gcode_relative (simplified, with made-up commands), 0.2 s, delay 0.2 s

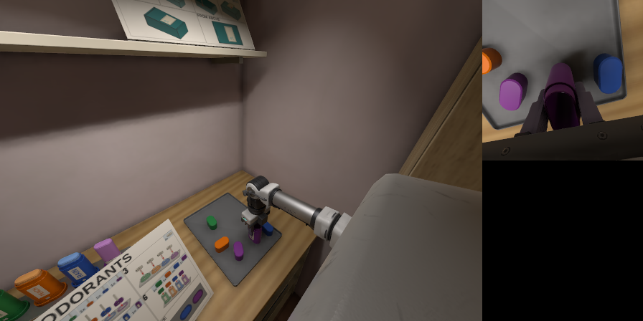R 512 -389 73, 1 0 -100, -5 -100 0, 35. Base. Head -42 31. Camera 237 -61 653, 64 -58 -51, -67 -74 0

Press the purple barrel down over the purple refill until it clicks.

G91 G1 X9.4 Y7.5 Z50.6 A-0.1 B-0.1 C5.3 S24.7
